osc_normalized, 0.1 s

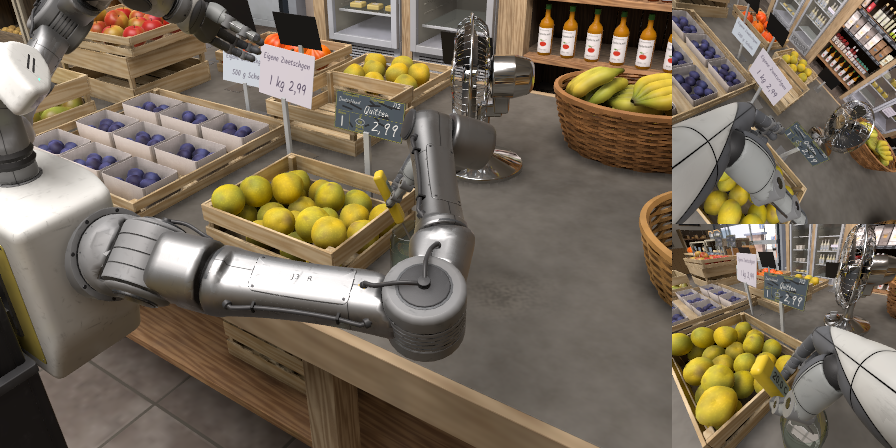R 571 -320 187, -28 51 -81, 89 45 -2, 13, tips 15 29 134, 17 70 135, 7 48 68, -11 46 60. L 565 -14 443, 47 -75 -46, -62 -65 43, 104, tips 9 10 133, 25 -112 135, 6 -113 135, -11 -113 131. Camera -335 -930 792, 66 55 -52, 61 -79 -6

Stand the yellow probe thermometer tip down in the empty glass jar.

[0.011, -0.014, -0.037, 0.000, 0.000, 0.000, 1.00, 0.000, 0.000, 0.000, 0.000, 0.000, 0.000, 0.000, 0.000, 0.000, 0.000, 0.000, 0.000, 0.000, 0.000, 0.000, 0.000, 0.000, 0.000, -1.00, 0.000, 0.000, 0.000, 0.000, 0.000, 0.000, 0.000, 0.000, 0.000, 0.000, 0.000, 0.000]
